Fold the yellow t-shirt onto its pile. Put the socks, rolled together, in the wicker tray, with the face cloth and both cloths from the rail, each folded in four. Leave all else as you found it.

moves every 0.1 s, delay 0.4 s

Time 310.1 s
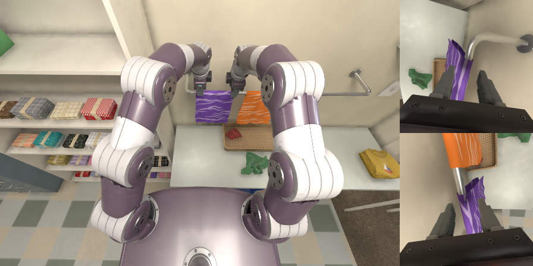C557 R539633394500594533499533406046e544554310 L501633394500594533501467594045e476556314 E500557

R499507503 L498510501496500500500
R499508500499500500500 L499510500499500500497
R499508499 L499509500
R500508500 L499508500
R500505500 L500505500
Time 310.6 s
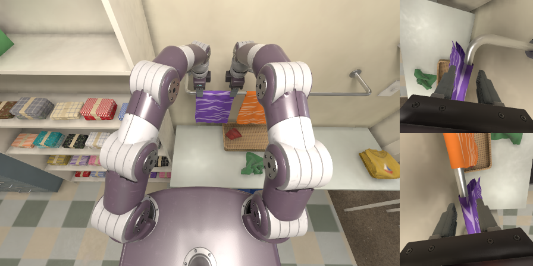C557 R540637396500597522499522403040e544559315 L500638395500597523500477597042e477562319 E500557

R500502500500500500497 L500502500
hold
R499499498500500500497 L499499498500500500497
R499498498
R499498498500500500497 L499499498500500500497
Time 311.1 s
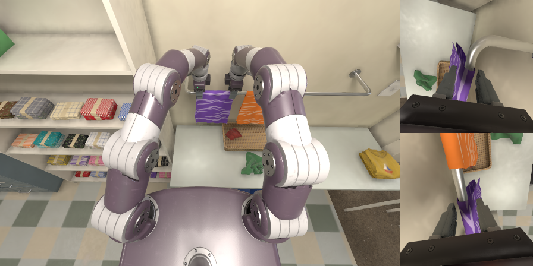C557 R540641397500597522499522403040e544561318 L500643397500597523501477597039e477565321 E500557

hold
R500499499500500500497 L499499499500500500497
hold
R499499498501500500497 L500499499500500500497
R499499498 L500499498
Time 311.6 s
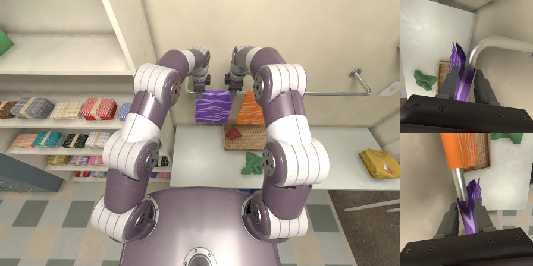C557 R539641397500598522499522402032e544561318 L500643396500597523501477597033e477565321 E500557

R499499498500500500497 L499499498500500500497
hold
R500499497500500500497 L499499498500500500497
R500499497
R499499496499500500497 L500498497500500500497
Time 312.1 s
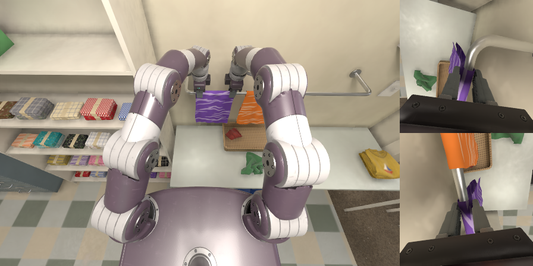C557 R539641397500597523499523403023e544561317 L500643396500597522501478597024e477565321 E500557

hold
hold
hold
hold
R500498497 L500497497
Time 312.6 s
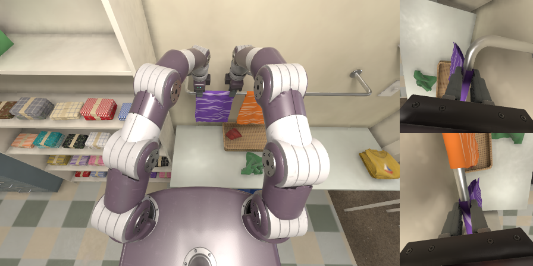C557 R540641397500597522499522403021e544561317 L500643396500597522501478597021e477565321 E500557

R500497498500500500500 L500496498
R500496498 L500495498
R500495498 L499494498
R499494497 L499494498501500499500
R499494497 L499495498
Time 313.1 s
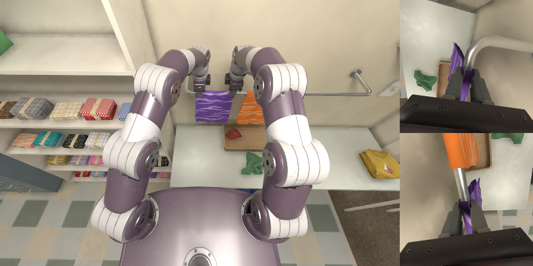C557 R540641397500598522499522402021e544561317 L500643396500598522501478598021e477565321 E500557

R499495497 L499495498
R499497498500500499497 L499495498
R500497499 L500496498
R500497498500500500497 L500497498500500500497
R500497498 L499497498
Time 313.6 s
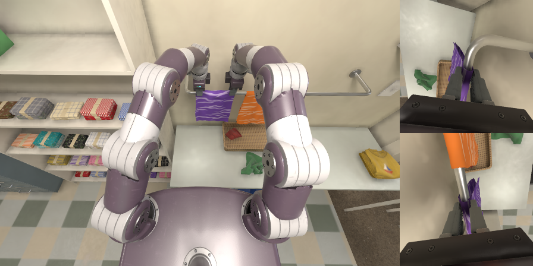C557 R539639397500597523499523403018e544561317 L500641397500597523501477597021e477564321 E500557

R499496498500500500497 L499497498500500500497
R499496498 L499497498
R499496498500500500497 L499496498500500500497
R500496498 L499496498
R500496497 L500496497500500500497
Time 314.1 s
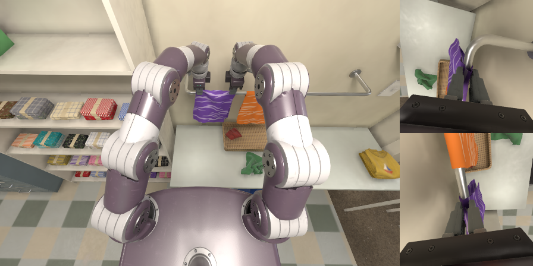C557 R540638397500597522499522403010e544560317 L500639396500597523501477597014e477563320 E500557

R499496497 L500496497
R499496498 L499497497500500500497
R499496498 L499497497
hold
R500497498 L499498498
